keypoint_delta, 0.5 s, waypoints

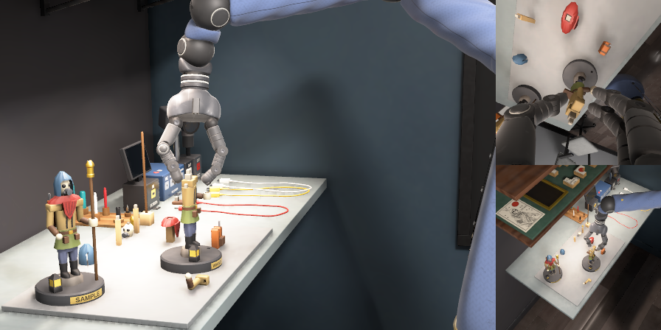R -122 352 1638, -4 96 -27, 99 8 14, 39, tips 0 -30 177, 15 34 178, -15 29 178. Base. Camera 548, 0 20 98, 100 2 0

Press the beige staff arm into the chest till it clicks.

R496484497496502511505501506t500498500i500497500m500501500 B500500500
